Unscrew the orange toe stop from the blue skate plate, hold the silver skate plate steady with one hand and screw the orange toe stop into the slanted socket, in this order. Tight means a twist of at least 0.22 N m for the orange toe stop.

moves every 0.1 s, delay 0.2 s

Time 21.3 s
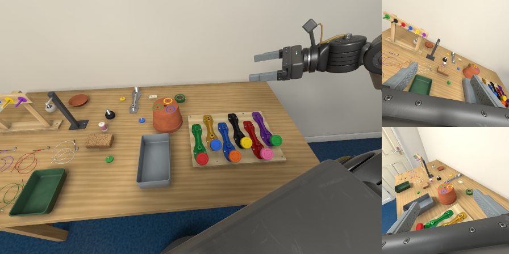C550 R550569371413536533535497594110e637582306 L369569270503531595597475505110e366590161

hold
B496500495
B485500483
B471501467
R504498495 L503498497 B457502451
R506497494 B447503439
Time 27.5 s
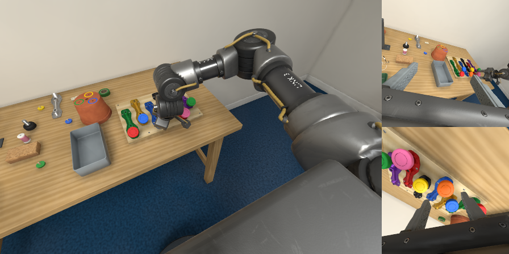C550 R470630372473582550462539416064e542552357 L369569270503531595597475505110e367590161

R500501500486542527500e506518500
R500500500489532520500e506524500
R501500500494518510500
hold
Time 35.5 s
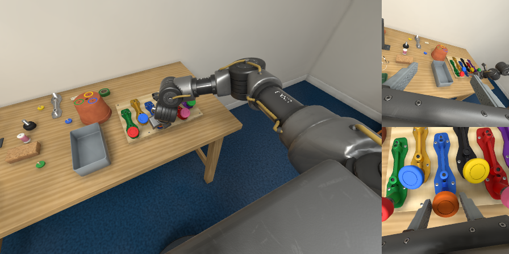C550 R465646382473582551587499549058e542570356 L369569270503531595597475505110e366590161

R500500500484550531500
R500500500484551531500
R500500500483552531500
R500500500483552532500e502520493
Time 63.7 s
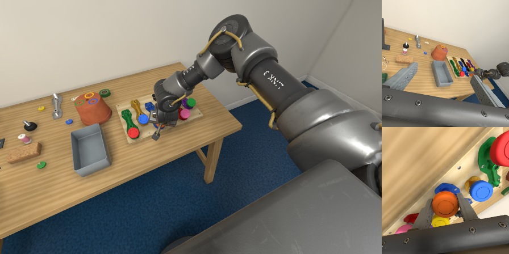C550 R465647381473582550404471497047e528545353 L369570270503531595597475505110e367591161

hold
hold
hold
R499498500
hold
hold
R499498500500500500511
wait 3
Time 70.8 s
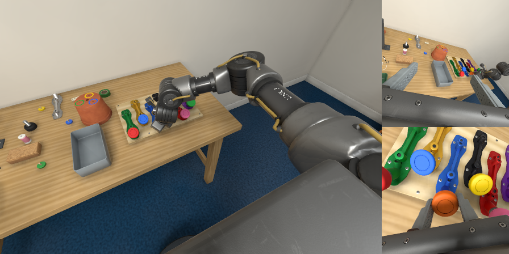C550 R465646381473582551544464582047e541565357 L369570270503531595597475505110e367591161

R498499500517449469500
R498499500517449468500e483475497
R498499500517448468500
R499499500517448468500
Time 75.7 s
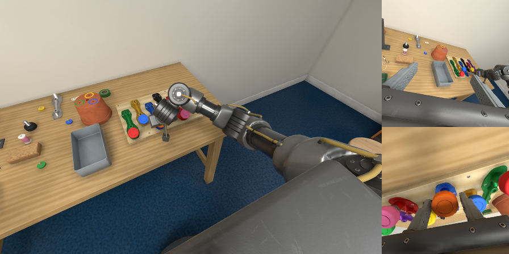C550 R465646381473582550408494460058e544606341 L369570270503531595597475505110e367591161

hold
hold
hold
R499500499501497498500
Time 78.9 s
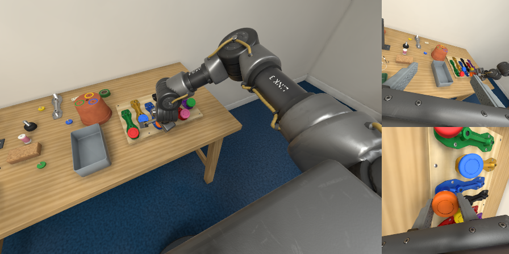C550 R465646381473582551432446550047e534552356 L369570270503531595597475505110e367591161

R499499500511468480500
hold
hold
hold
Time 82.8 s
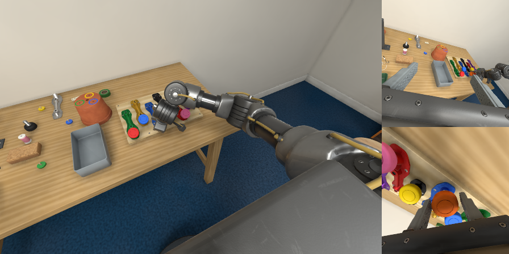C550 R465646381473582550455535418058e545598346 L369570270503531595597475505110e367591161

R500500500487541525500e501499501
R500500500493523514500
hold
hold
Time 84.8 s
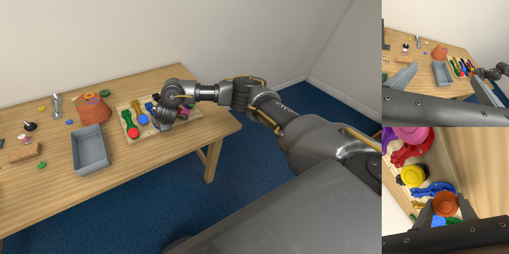C550 R465646381473582551545557431047e544578354 L369570270503531595597475505110e367591161

R499500499516449469500
R499500499517449469500
R499500500516449469500
R499500500517448468500
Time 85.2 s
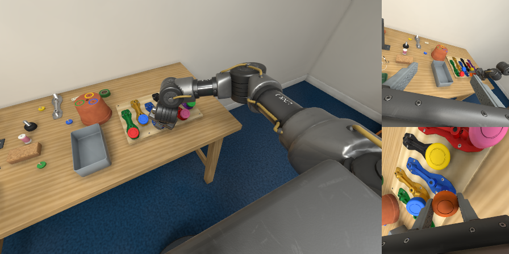C550 R465646381473582551593536492047e542569356 L369570270503531595597475505110e367591161

R499500500517448468500e490474502
R499500500516449469500
R499500500517449469500
R499500500516449469500
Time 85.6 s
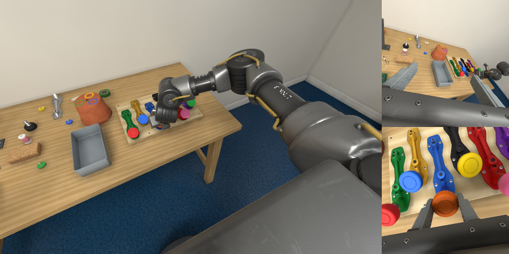C550 R465646381473582551586496552047e540563357 L369570270503531595597475505110e367591161

R499499500517449468500
R499499499517449469500
R499499500517449468500e488484497
R499499500517449468500e493491498
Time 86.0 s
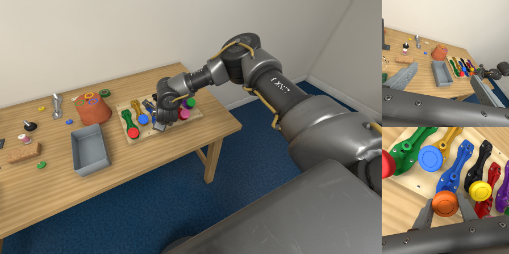C550 R465646381473582551525455586047e535554356 L369570270503531595597475505110e367591161

R499499500517449469500e496494499
R499500500517449469500e499497499
R499500499517449468500
R499500499517449468500
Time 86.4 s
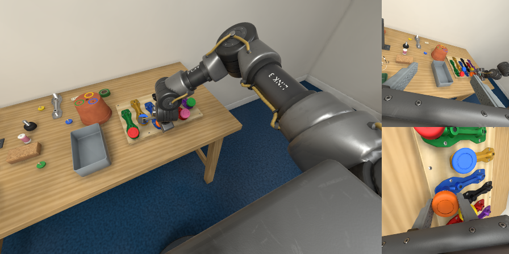C550 R465645381473582551440445558047e532549355 L369570270503531595597475505110e367591161

R499500500513459475500
R499500500507477486500
hold
hold
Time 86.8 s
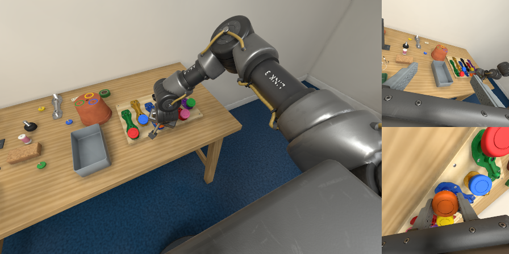C550 R465646381473582551405469500047e528544354 L369570270503531595597475505110e367591161

R499500500500500500500
R499500500500500500511
hold
hold
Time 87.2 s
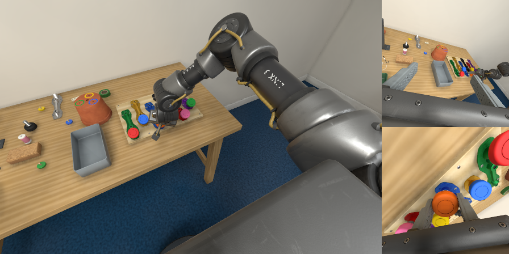C550 R465646381473582551404471496047e528544353 L369570270503531595597475505110e367591161

hold
R501500500499504502500
R501500500494519512500
R500500500488537523500
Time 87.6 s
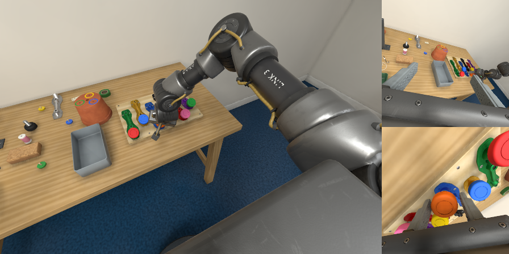C550 R465646381473582550404471497058e528544353 L369570270503531595597475505110e367591161

R501500500484548530500
R501500500483550531500
R501500500483551531500
R500500500483552532500
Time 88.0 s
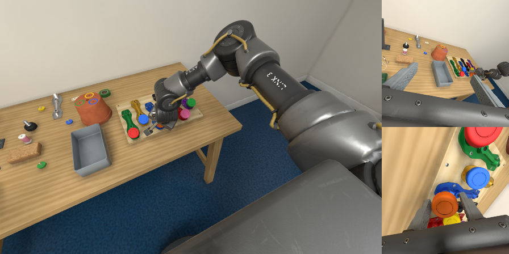C550 R465646381473582550427448545058e534551356 L369570270503531595597475505110e367591161

R500500500483551532500
R500500500483551532500
R500500500483550531500
R500500500483552531500
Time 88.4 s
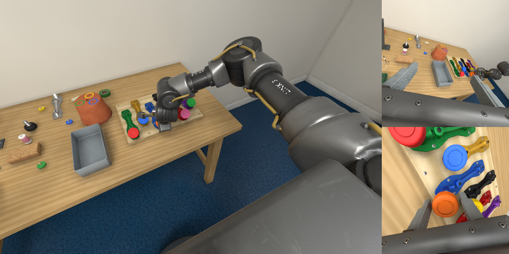C550 R465646381473582550498447585058e540560357 L369570270503531595597474505110e367591161

R500500500483552531500
R500500500484552531500
R500500501484551531500
R500500500484550531500e506520497
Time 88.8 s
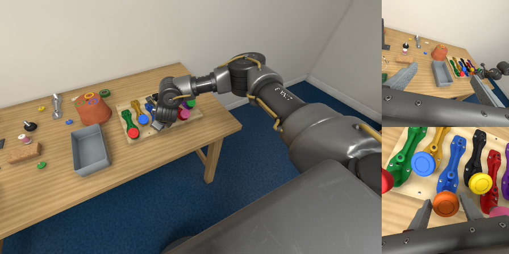C550 R465645381473582550570481569058e543570356 L369570270503531595597475505110e367591161

R500500500483551532500
R500500499483551531500
R500501500483551531500
R500501500483551531500
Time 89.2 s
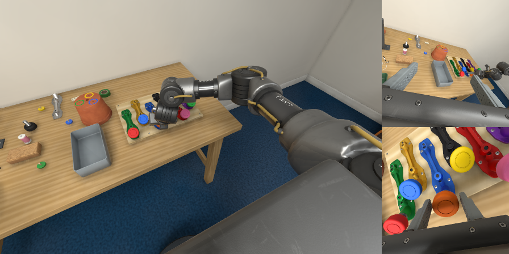C550 R465645381473582550596522516058e545576355 L369570270503531595597475505110e367591161

R500500500483551531500
R500500500484551531500
R500500500484551531500
R500500500483551531500
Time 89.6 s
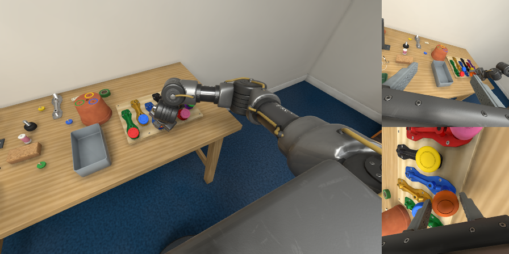C550 R465645381473582550567554448058e546585352 L369570270503531595597475505110e367591161

R500500500483551532500e499519491
R500500500483551531500e499511495
R500500500484551531500e499503498
R500499500484551531500e499501499
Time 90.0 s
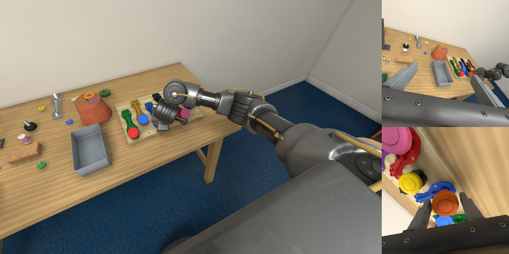C550 R465645381473582550493550414058e546593349 L369570270503531595597475505110e367591161

R500500499483551531500e500502499
R500500500484547529500
R500500500489532520500
hold
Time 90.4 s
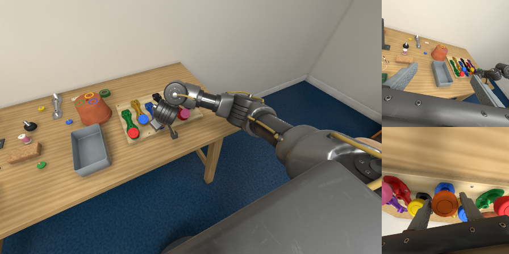C550 R465645381473582551424514437058e545595348 L369570270503531595597475505110e367591161

hold
R500500500500500500478
hold
hold
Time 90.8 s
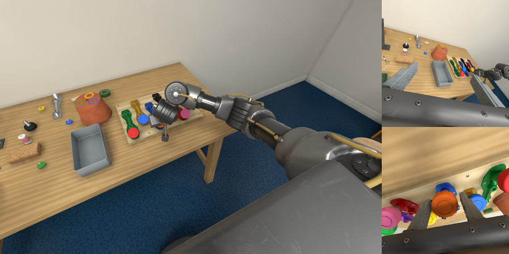C550 R465646381473582550409494460058e545597347 L369570270503531595597475505110e367591161

hold
hold
hold
R499500499501497498500
R499500499507481489500
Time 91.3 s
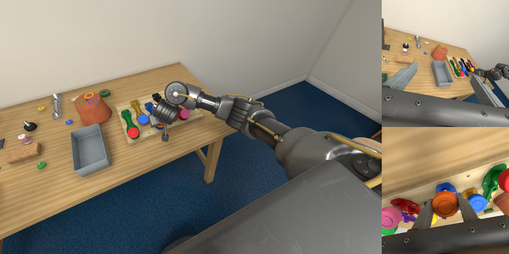C550 R465646381473582550408494460047e545597347 L369570270503531595597475505110e367591161

R499499499512463478500e502481510
R499499499516451470500
R499499499517448469500
R499499499517448468500
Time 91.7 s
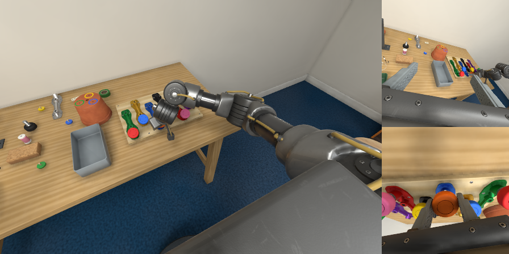C550 R465645381473582550425516435047e545594348 L369570270503531595597475505110e367591161

R499499499517448469500
R499499499517448469500
R499499499517449469500e498475508
R499499499516449469500
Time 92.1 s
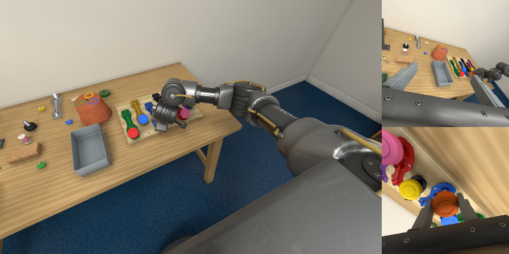C550 R465645381473582551496552415047e545586352 L369570270503531595597475505110e367591161

R499499499517448469500
R499499499516449469500
R499499499516448469500
R499499499516449469500
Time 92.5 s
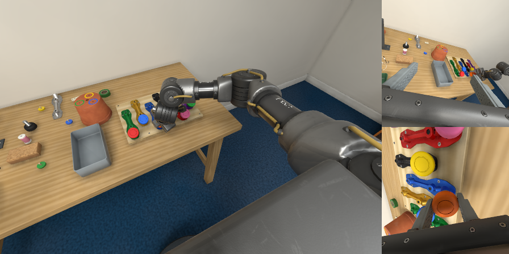C550 R465645381473582551569553451047e544577355 L369570270503531595597475505110e367591161

R499499499516449469500e492475503
R499499499516449469500
R499499499516449469500
R499499499516448468500
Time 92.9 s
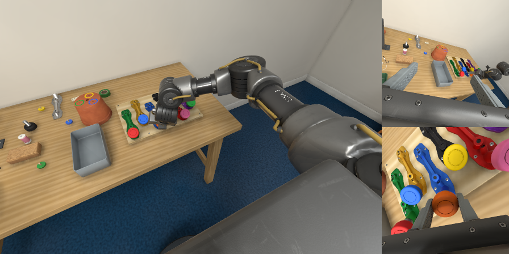C550 R465645381473582551595514527047e541566356 L369570270503531595597475505110e367591161

R499499499516449468500e488476500
R499499499516449469500
R499499499516449468500
R499499499517449468500e484475497
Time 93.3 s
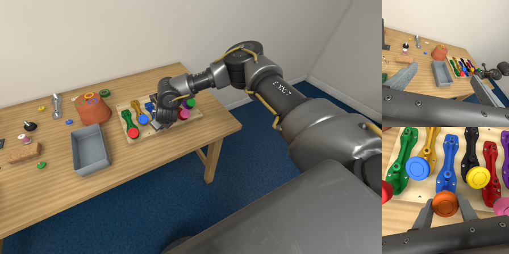C550 R465645381473582551561473575047e538559357 L369570270503531595597475505110e367591161

R499499499517449468500
R499499499517449468500e491485496
R499499499517449468500e497495498
R499499500516450469500e500500500
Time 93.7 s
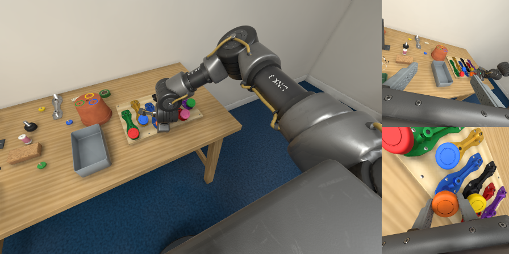C550 R465646381473582551475443578047e532550355 L369571270503531595597475505110e367592161

R499499500517450469500e496497499
R499499499517448468500
R499499500516452470500
R499499500511468480500
